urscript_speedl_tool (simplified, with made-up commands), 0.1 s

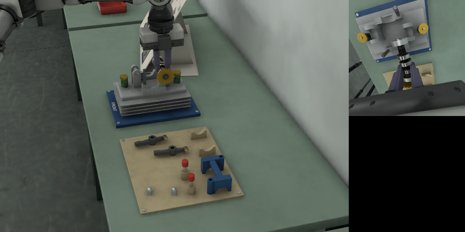R -38 685 1283, 1 100 0, 97 -1 24, 16. Base. Camera 1695, 0 55 84, 100 1 0

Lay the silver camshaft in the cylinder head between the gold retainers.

speedl(in_tool([0.148, -0.057, 0.054, 0.00, 0.00, 0.00]), a=5)
rq_move(255)
set_base([0.000, 0.000, 0.00])
